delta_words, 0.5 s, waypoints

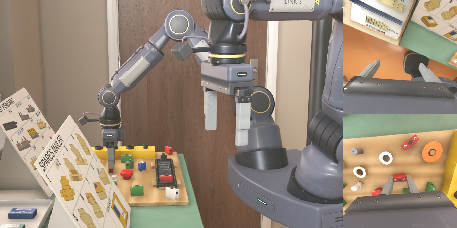R -197 481 1549, 0 100 0, -7 0 100, 35. L 95 205 852, 0 100 0, -36 0 93, 110. Base. Camera 523, 0 20 98, 100 0 0

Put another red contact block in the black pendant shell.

R right 34 up 46 near 22 ccw 17 close 35 L right 0 tipaway 0 B500500500
